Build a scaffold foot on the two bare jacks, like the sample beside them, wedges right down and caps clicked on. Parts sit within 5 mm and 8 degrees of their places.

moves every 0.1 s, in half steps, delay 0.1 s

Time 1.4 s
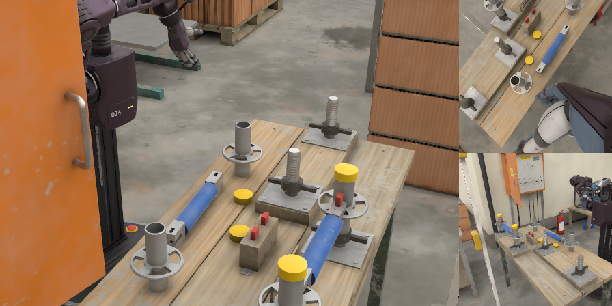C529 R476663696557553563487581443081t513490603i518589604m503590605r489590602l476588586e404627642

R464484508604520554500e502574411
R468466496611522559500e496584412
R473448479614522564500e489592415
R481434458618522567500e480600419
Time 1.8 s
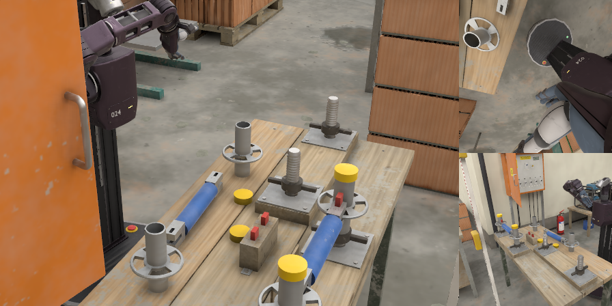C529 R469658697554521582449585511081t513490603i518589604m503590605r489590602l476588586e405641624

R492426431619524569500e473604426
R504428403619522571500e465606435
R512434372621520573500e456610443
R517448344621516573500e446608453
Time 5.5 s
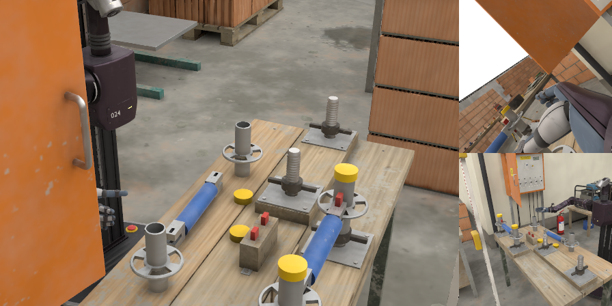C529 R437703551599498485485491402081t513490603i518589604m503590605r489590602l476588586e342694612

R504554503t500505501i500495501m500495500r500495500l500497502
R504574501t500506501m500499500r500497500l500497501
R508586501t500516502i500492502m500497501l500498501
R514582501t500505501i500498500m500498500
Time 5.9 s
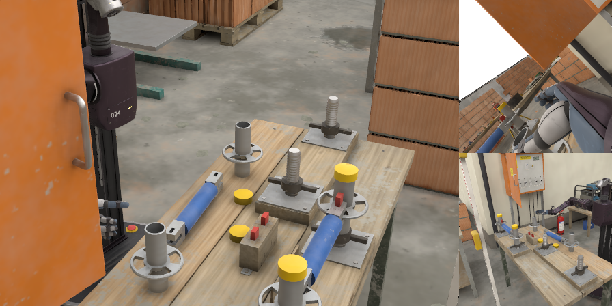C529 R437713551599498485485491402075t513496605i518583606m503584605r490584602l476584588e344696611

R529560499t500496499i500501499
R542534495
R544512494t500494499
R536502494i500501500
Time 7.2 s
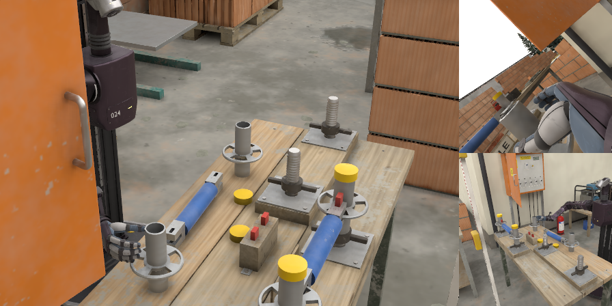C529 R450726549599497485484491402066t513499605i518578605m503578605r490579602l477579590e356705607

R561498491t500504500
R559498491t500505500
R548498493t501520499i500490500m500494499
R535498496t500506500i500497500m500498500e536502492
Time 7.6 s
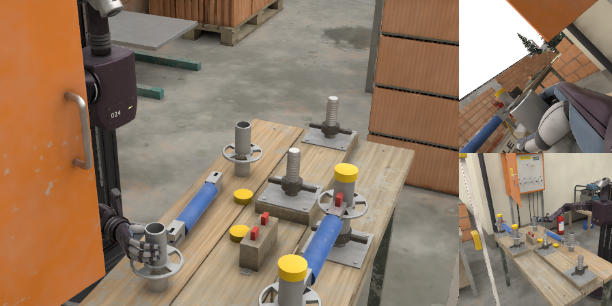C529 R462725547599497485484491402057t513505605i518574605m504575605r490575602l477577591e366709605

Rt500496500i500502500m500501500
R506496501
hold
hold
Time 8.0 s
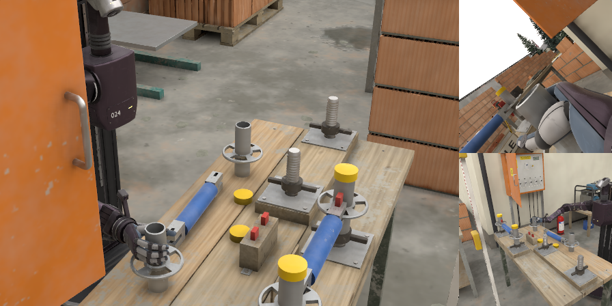C529 R465725546599497484484491402055t513506605i518574606m503574605r490575602l477577591e370709604

Rl499499500
Rt500510500i500489500m500488500r500488500l500498501
hold
Rt500509500i500489500m500488500r500488500
Rt500510500i500502500m500488500r500488500
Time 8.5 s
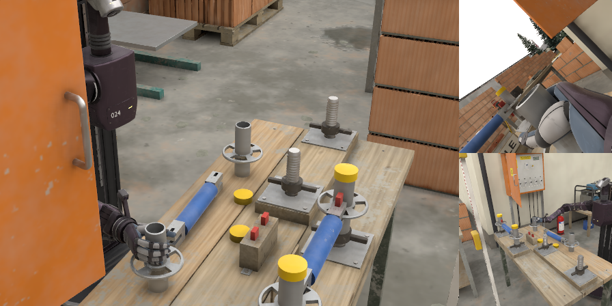C529 R465725546599497484484491402039t513513605i518565606m504564605r490565602l477576591e370709604

Rt500510500m500488500r500488500l500499500
Rt500511500m500495500r500494500l499500500
Rt500501500i500498500m500497500r500497500
Rt501516495i500489498m500498498r500501500
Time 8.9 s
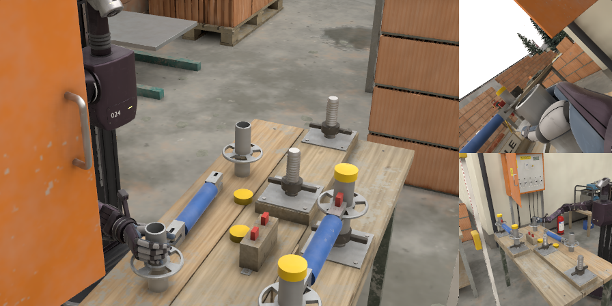C529 R465725546599497485484491402027t513520605i518568606m504553605r490554602l477575592e370709604

Rt503531487i500481496m500493497l501498500
Rt505540478i499478493m500491495l501497501
Rt503534482i499483495l500496501
Rt502530484m500496498l500496501
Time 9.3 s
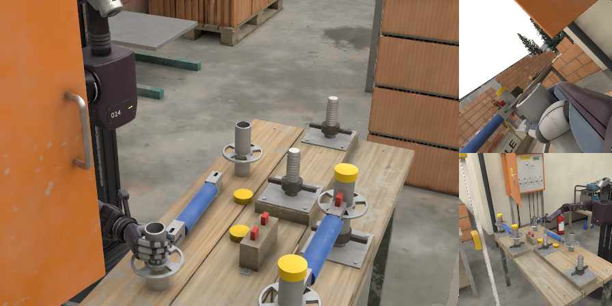C529 R465725547599497484484491402009t515530601i517557603m503547602r490554602l477575592e370709604

Rt501528486i500486497l500496501
hold
hold
R500490502
R500476502
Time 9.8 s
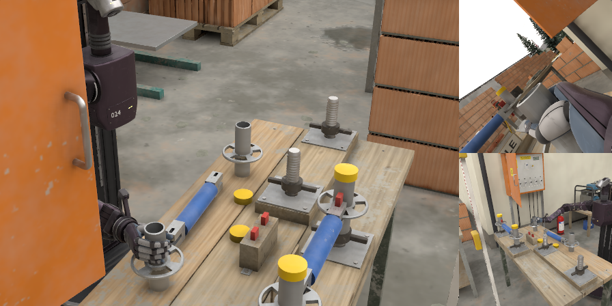C529 R465725547599497484484491402010t515529602i517557603m503547602r490555602l476572592e370709604

R500454500498496500500
R500432502498494500500
R506424513498490502500i501487497l502498500
R518430526498488502500
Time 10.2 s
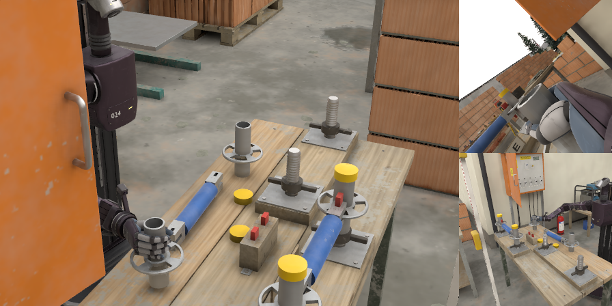C529 R465719546599497486486491401010t513529602i517557603m503547602r490555602l476573592e369706604

R537442543498486502500
R554452561498484502500
R567454576500480502500i500488498r500495498l500497501
R573456581500480502500
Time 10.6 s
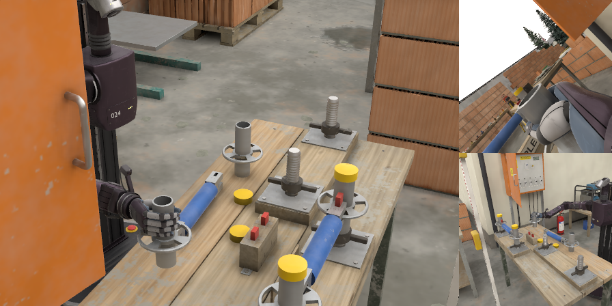C529 R472709553600497495495490401010t511529602i518556603m503547602r490555602l477573592e369703603

R572456583498480502500
R572456583498480502500i499486497r500499500l500498501
R572454583498478502500
R574456583498478502500e550474495
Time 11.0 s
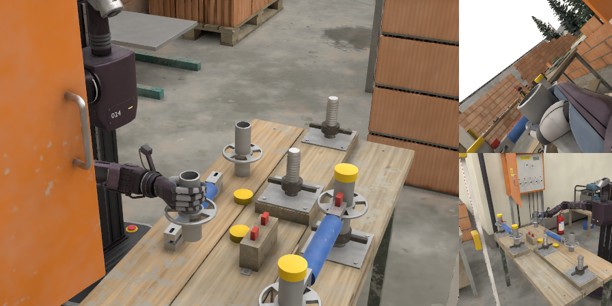C529 R486701570600497509509490401011t512529602i517557603m503547602r490552601l476574592e376700602

R574456585498478502500t504529486l501497501e558474496
R574456583498480502500r500501500l501498501e559470499
R572456583500480502500
R571456580499480504500
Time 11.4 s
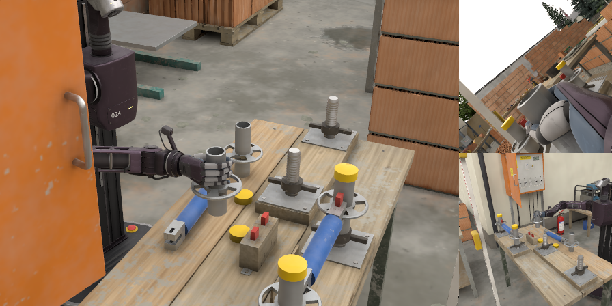C529 R501693586597497524523489403011t513528602i516557603m503546602r490552601l475576592e387696601

R572454583497480504500i501487497r500497499e567452510
R572454583498480502500e570446515
R574456583498480502500e571446521
R572458583498480502500t503529487i500488498r501500500l502498501e573450526
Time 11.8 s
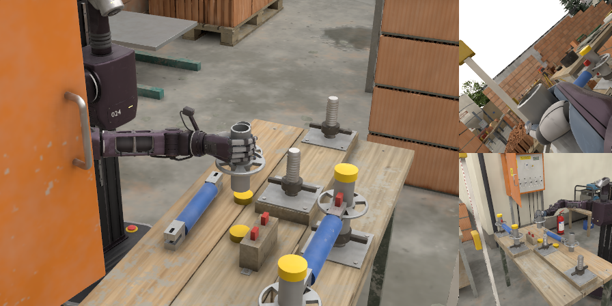C529 R515685603593497537536489408010t513528602i517557603m503546602r489551601l475576592e400688603

R573456581498480502500e571456532
R572456583498480502500e575458536
R572456583498480502500i500487497r500498500e575450544
R570454582498480502500e574448550
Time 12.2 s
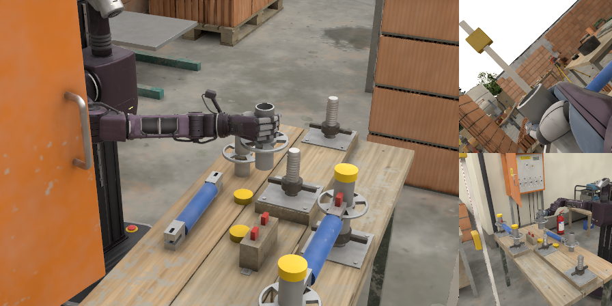C529 R530678619587497550549488414011t512528602i517557603m503547602r490552601l476576591e415680609

R567458578498482502500e571454556
R562460571498484502500t504528487r499500500e565466555
R554472559498486502500e556486549
R542484546498488502500e544510535
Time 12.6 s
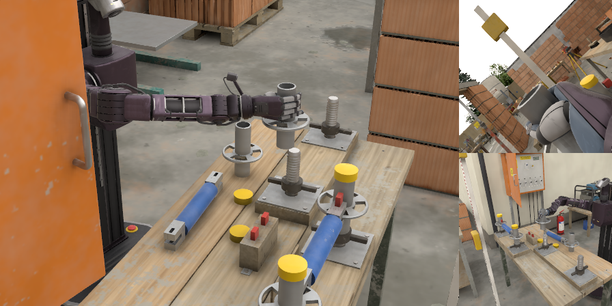C529 R543671635579498561560488421011t512528602i517557603m503546602r490552601l476576591e429673620

R524510527498490502500e530532516
R510526512498490502500i501488498r501498499l500498501e518548501
R501532504e507546495
R498524500e501530496
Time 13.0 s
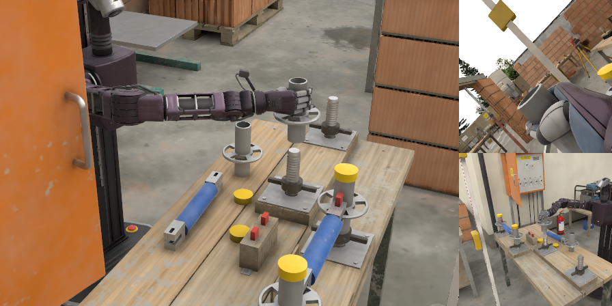C529 R550672642574498567567488427011t512528602i517557603m503546602r489552601l476576591e435678624

R496512501498498500500t505528488r500497499l501499500e500514498
R497500504e502508500
R497494504498500502500e502502500
Rr500499500e500494502
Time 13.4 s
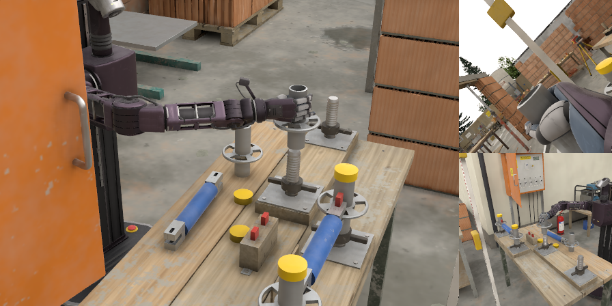C529 R550676641573498569568488428011t513528602i517557603m503546602r490550600l476577591e436683623

Rr500501500
hold
hold
R499506504r500497499
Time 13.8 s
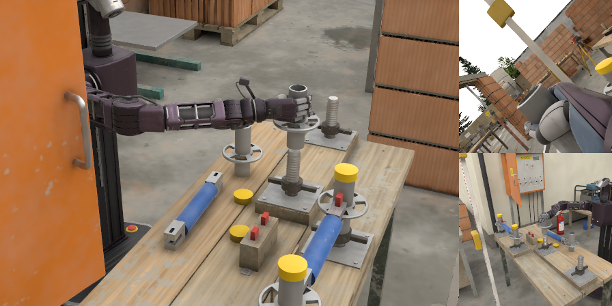C529 R549676641573498568568488427011t513528602i517557603m503546602r490551601l476576591e435683623

R499518506499500504500
R499528506
R497532504
R498546502t503529487r500499500l501500500
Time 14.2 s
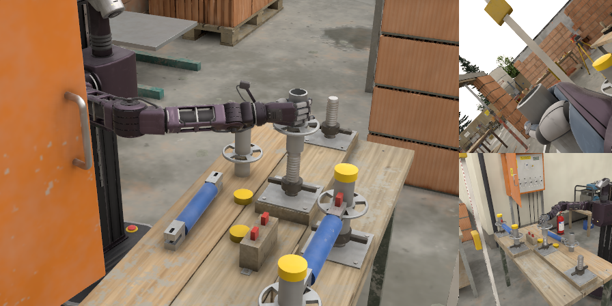C529 R550680642573499568568489427011t513528602i517557603m503546602r490550600l476576591e436685623

R498560502
R498572502
R498572502
R498558502
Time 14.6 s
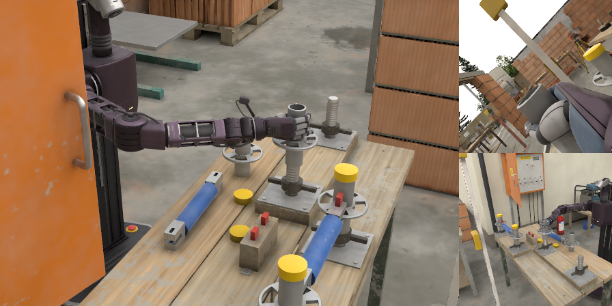C529 R550692642573499568568489427011t513528602i517557603m503546602r490550600l476577591e436696622

R499542504
R499526506
R499518504
R498506502
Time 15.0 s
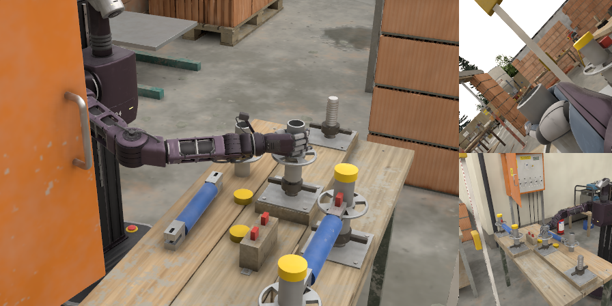C529 R550703642573499568568490427011t513528602i517557603m503546602r489550600l476577591e436707624

hold
R497498504
hold
hold
R499494504
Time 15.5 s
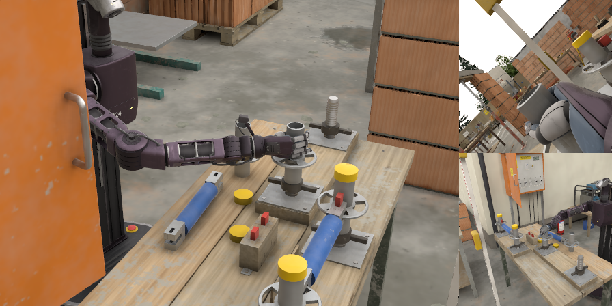C529 R549704642573499568568489427011t513528602i518557603m503546602r490550600l476577591e435709625

hold
hold
R498496502
R497494504
hold
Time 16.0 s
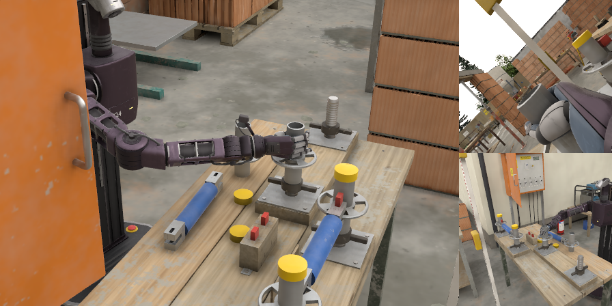C529 R549704642573499568568489427011t513528602i518557603m503546602r490550600l476577591e435708624

hold
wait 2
R500498502500500500500t502515495i500494499m500499499l501500500
Rt501500500i500499500m500499500r500499500l500499500
R499498504t500498500i500502500m500502500r500502500l500502499
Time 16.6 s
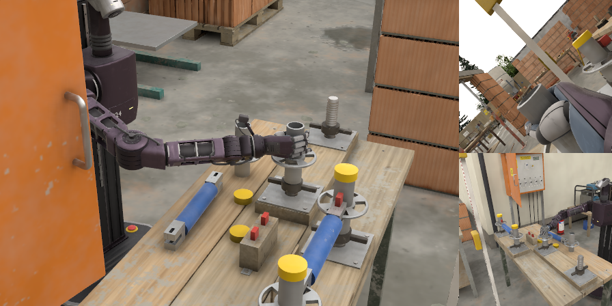C529 R549704642573498568568489427012t513528602i518557603m503546602r489550600l476578591e435709624

Rt500497500i500504500m500504500r500505500l500504498
Rt500490501i500511501m500513502r500512501l500508497
Rt500473502i500526501m500525504r500526502l500508496
Rt500474501i500527499m500529503l500506497
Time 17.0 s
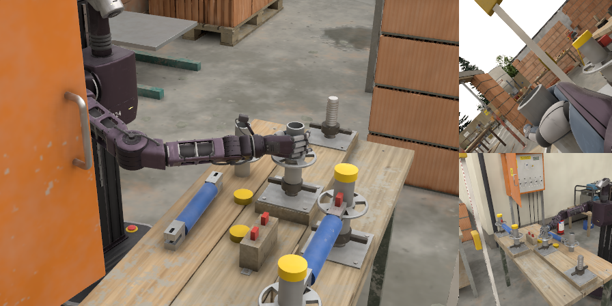C529 R549704642573498568568489427023t513522603i518564604m503552602r489556601l476581589e436709625

Rt500483500i500521497m500522501r500517500l500504498
Ri500512496r500509499
Rt500498500i500500501
R494500497i500494502l500498501
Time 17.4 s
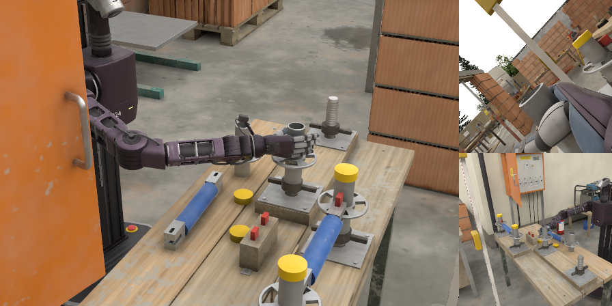C529 R549704642573499568568489427077t512497604i518593602m503581605r489581602l476588586e436708625

R484502487498500500500i500490503m500501500l501496502
R465504469l500496502
R446502451i500495501
R433498443500498500500l500498501
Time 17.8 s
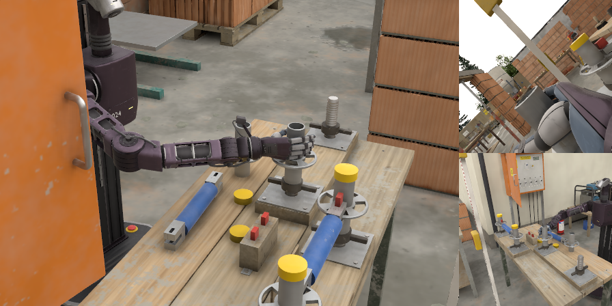C529 R546704639573499568568489427075t512496604i517585605m503582605r489583602l477585587e433709622

R433496447500494500500i500499500
R434492470500490500500
R436484502500488498500
R437472541500488498500
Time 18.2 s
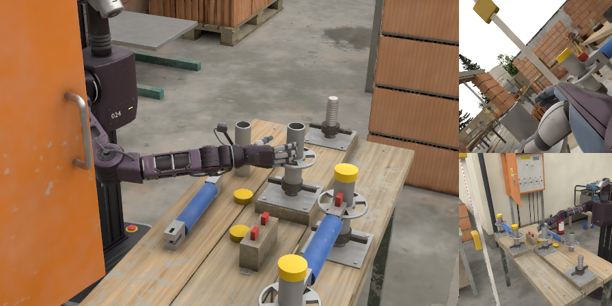C529 R534704628571499571570489430074t512496604i517582605m503582605r489583602l476583588e420715615

R434464569500488500500
R429464585500486500500
R429466585502486500500
R429474587502484502500
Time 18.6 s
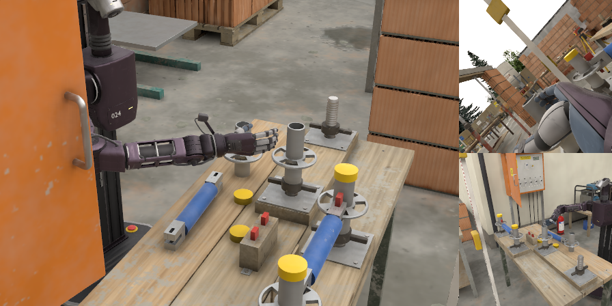C529 R520698639565498576575489435074t512496604i517583605m503582605r489583602l476583588e410700606

R429486587500484502500
R436512580500482500500
R451542566500482500500
R469572545500482500500
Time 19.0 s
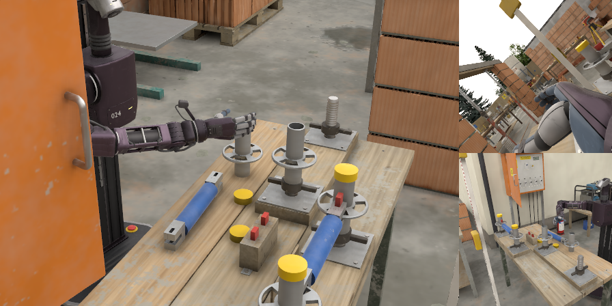C529 R506696655557498582582490443074t512496604i517583605m503582605r489583602l476583588e403691604

R485594526500482498500
R496600511500486500500
R502590502500492502500e492592521
R503576505500492500500e508526510
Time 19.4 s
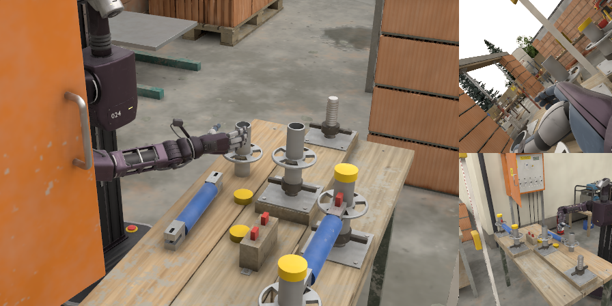C529 R501713661547497588588490453074t512496604i517583605m503582605r489583602l476583588e401712606

R507558518500490500500
R512540533500490500500
R517522542500494500500
R517510540500496500500
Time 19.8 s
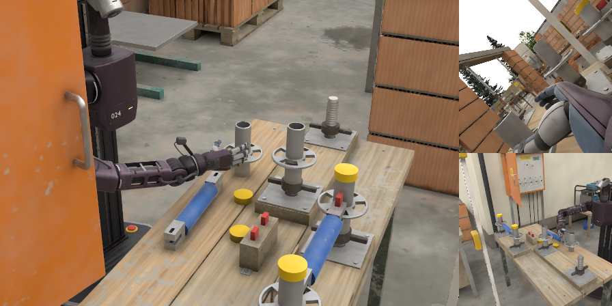C529 R502725664542497591590490458074t512496604i517583605m503582605r489583602l476583588e404716608

R513500529
hold
hold
hold
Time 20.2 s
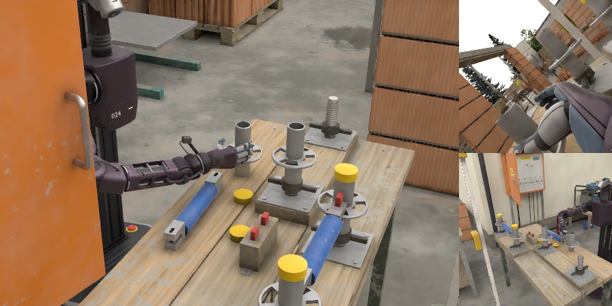C529 R505726669540497592591490460074t512496604i517583605m503582605r489583602l476583588e408720611

hold
hold
hold
R500500502
R497502504
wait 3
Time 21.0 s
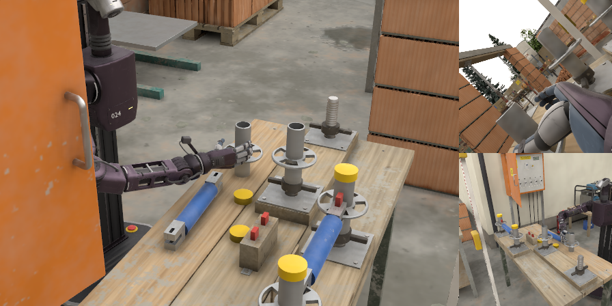C529 R505726669540497591591490460074t512496604i517583605m503582605r489583602l476583588e407720611

R506498513t500506500i500494500m500495500r500494500l500494503
R513496527
R521496542t500505500i500495500m500495500r500494500e522534524
R525496551i500499500m500499500r500497500e534518523
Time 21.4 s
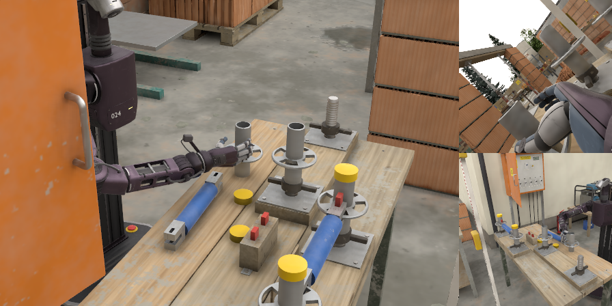C529 R506726672540497592591490460064t513501604i517577605m503578605r489578602l476578591e408723612

R526498558t500512500i500493500m500496500
R526500558t500502500i500499500m500499500
R521500549t501514500i500492501m500495500
R515500537t500496500i500502500m500499500
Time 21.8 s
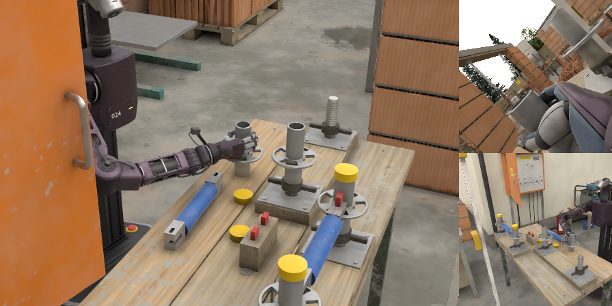C529 R511726683540497592591490460054t513508605i517573605m503575605r489576602l476577591e417723616

R509500520
hold
hold
Rl501500500
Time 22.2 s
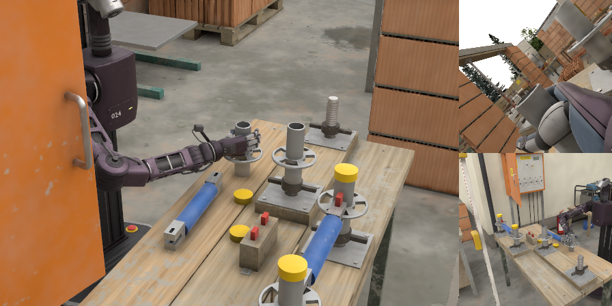C529 R513726686540497591591490460057t512505605i517575605m503574605r489576602l476577591e421722618

hold
Rt500511500i500488500m500488500r500488500
hold
Rt500510500i500488500m500488500r500488500
Rt500510500i500488500m500488500r500488500
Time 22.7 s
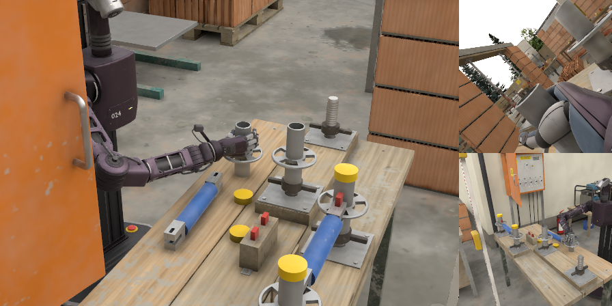C529 R513726686540497592591490460038t512513605i517564605m503564605r489565602l477577591e421722618

Rt500510500i500501500m500488500r500488500
R499500504t500511500m500494500r500492500
Rt500500499i500498499m500499499r500495500
Rt501513496i500483497m500498498l500499500
